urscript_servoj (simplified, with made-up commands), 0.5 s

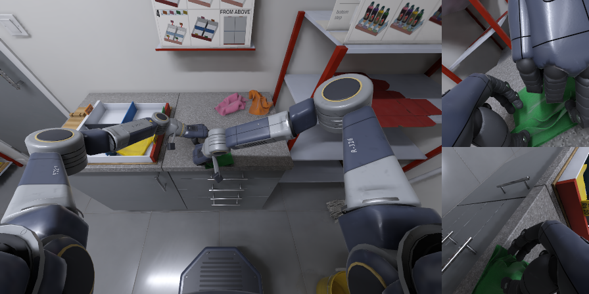R joints 4 93 -123 84 70 -36 -3, 493 50 42, 41 -30 -86, 3 95 -31, 32, tips 15 24 125, 24 70 126, 6 71 125, -10 40 66, -22 39 59. L joints 29 76 -113 52 -19 47 83, 583 63 38, 6 -33 -94, -18 92 -34, 32, tips 15 -23 124, 24 -70 125, 6 -70 125, -10 -41 66, -21 -39 60. Torso joints 648. Base. Head 0 52. Camera 110 1 632, 61 0 -79, 0 -100 0
right: servoj([0.0687, 1.6199, -2.1382, 1.4696, 1.2147, -0.6336, -0.0573])
right: rq_move(171)
right: set_thumb([0.015, 0.024, 0.125])
right: set_index([0.024, 0.070, 0.126])
right: set_middle([0.006, 0.071, 0.125])
right: set_ring([-0.010, 0.040, 0.066])
right: set_little([-0.022, 0.039, 0.059])
left: servoj([0.5120, 1.3204, -1.9686, 0.9061, -0.3378, 0.8177, 1.4453])
left: rq_move(170)
left: set_thumb([0.015, -0.023, 0.124])
left: set_index([0.024, -0.070, 0.125])
left: set_middle([0.006, -0.070, 0.125])
left: set_ring([-0.010, -0.041, 0.066])
left: set_little([-0.021, -0.039, 0.060])
set_torso([0.648])
set_base([0.000, 0.000, 0.0000])
set_head([-0.0004, 0.9076])

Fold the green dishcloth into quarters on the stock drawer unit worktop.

right: servoj([0.0740, 1.6916, -2.0937, 1.5046, 1.2962, -0.6777, -0.0926])
right: rq_move(170)
right: set_thumb([0.015, 0.023, 0.125])
right: set_ring([-0.010, 0.040, 0.065])
right: set_little([-0.021, 0.039, 0.059])
left: servoj([0.5519, 1.3974, -1.9702, 0.9863, -0.3345, 0.8170, 1.5017])
left: rq_move(169)
left: set_thumb([0.015, -0.023, 0.125])
set_torso([0.652])
